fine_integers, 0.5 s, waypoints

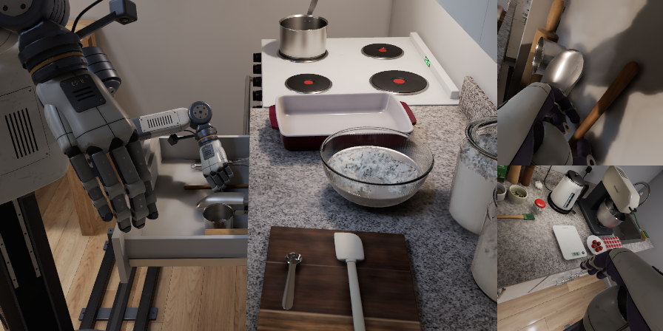R 624 -12 550, 0 0 -100, 100 0 0, 96, tips 15 -12 123, 21 106 124, 4 106 125, -13 107 122, -28 104 102. L 90 548 0, 31 30 -90, -73 68 -2, 12, tips 18 -28 107, 17 -66 108, 7 -43 73, -10 -39 63, -22 -40 57. Base. Camera 1110 -230 908, -64 55 -54, 66 75 -2
62446,-1187,54961,-22213,-22214,-14,9600,1494,-1202,12307,2111,10563,12424,394,10632,12533,-1255,10667,12163,-2815,10435,10223,9019,54762,49,-10835,24862,2184,1197,1769,-2768,10674,1732,-6598,10794,659,-4333,7340,-983,-3929,6322,-2191,-4015,5747,0,0,0

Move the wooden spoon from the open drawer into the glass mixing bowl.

62475,-1138,54944,-22213,-22215,-8,9600,1492,-1200,12307,2112,10562,12425,393,10631,12533,-1256,10666,12164,-2816,10434,10224,12056,58069,245,-10876,24847,2131,1270,1762,-2815,10676,1732,-6679,10794,659,-4340,7364,-981,-4009,6507,-2074,-3894,5962,7,-9,-1
